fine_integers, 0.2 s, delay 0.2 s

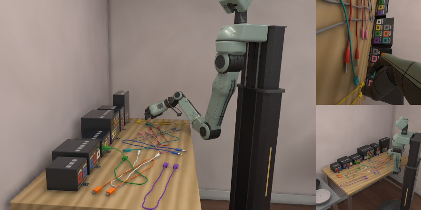R 328 -544 56, 23 -75 -62, 96 30 0, 15, tips 20 32 148, 21 80 150, 8 53 90, -13 48 80. Base. Camera 862 1182 525, -32 -93 -20, -95 32 1
32770,-54432,5595,13823,18718,-6691,1542,1963,3192,14809,2061,7998,14985,753,5289,9001,-1334,4841,7999,0,0,0

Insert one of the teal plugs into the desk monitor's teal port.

32850,-54628,4903,13826,18715,-6689,1547,1958,3185,14810,2040,8040,14985,746,5278,9000,-1333,4840,8010,1,-1,0
